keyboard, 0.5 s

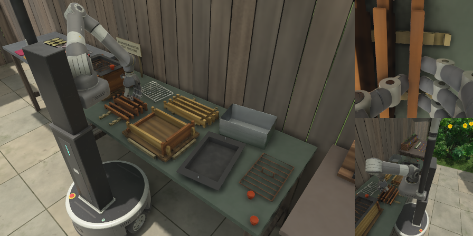R -346 948 1544, 0 100 0, 67 0 74, 9, tips 0 -17 175, 30 15 178, 0 15 178, -30 15 178. Base. Camera 1016, -2 59 80, 100 4 0

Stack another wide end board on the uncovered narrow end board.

> d2 r31 s2 e1 x9
